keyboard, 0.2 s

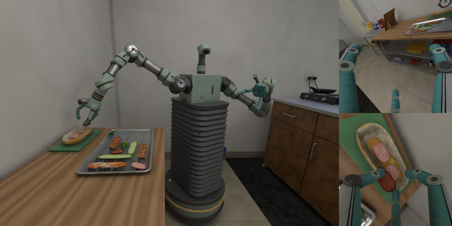R -489 274 901, -54 84 -3, -48 -27 84, 51, tips 0 -34 146, 27 15 146, -30 19 147. L 489 134 946, -71 27 -65, -69 -12 71, 142, tips 0 82 147, 71 -41 147, -71 -41 147. Base. Camera 389, 0 24 97, 100 -1 0

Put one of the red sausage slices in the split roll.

R> a24 f22 w3 x15
